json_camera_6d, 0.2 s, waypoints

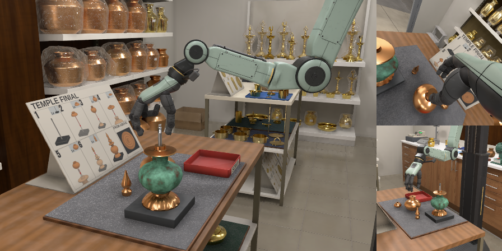R -103 12 1078, -2 96 27, -100 0 -6, 64, tips 19 14 149, 30 98 150, 8 97 150, -14 48 79. Camera 476, 1 -97 -26
{"arm": {"position": [-0.103, 0.012, 1.078], "rotation": [0.062, 0.268, -0.962, -0.998, 0.002, -0.064], "gripper": 0.064, "thumb": [0.019, 0.014, 0.149], "index": [0.030, 0.098, 0.150], "middle": [0.008, 0.097, 0.150], "ring": [-0.014, 0.048, 0.079]}}

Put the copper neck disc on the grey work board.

{"arm": {"position": [-0.095, 0.001, 1.025], "rotation": [0.075, 0.261, -0.963, -0.997, 0.010, -0.075], "gripper": 0.063, "thumb": [0.019, 0.014, 0.149], "index": [0.031, 0.097, 0.150], "middle": [0.008, 0.097, 0.150], "ring": [-0.014, 0.048, 0.078]}}
